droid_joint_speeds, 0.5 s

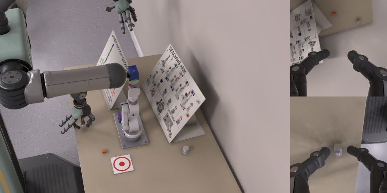R joints 88 1 -129 115 -54 -18 19, 301 -14 28, 0 0 -100, -100 -1 0, 28, tips 0 -24 145, 23 101 130, 0 22 147, -23 102 129. L joints 119 63 -122 93 -51 12 4, 659 369 324, 46 -27 -85, 50 87 0, 30, tips 0 25 145, 23 -101 131, 0 -23 146, -23 -102 129. Torso joints 701. Base. Camera 214 -1231 1432, 22 67 -71, 96 -29 3

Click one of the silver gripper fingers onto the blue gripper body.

[-0.01, 0.00, 0.00, -0.01, 0.00, 0.00, -0.01, 0.86, 0.000, 0.003, 0.003, 0.000, 0.000, 0.000, 0.000, -0.003, 0.003, 0.000, 0.002, 0.000, 0.00, 0.00, 0.00, 0.00, 0.00, 0.00, 0.00, 0.76, 0.000, 0.000, 0.000, 0.000, 0.000, 0.000, 0.000, 0.000, 0.000, 0.000, 0.000, 0.000, 0.000, 0.000, 0.000, 0.000]
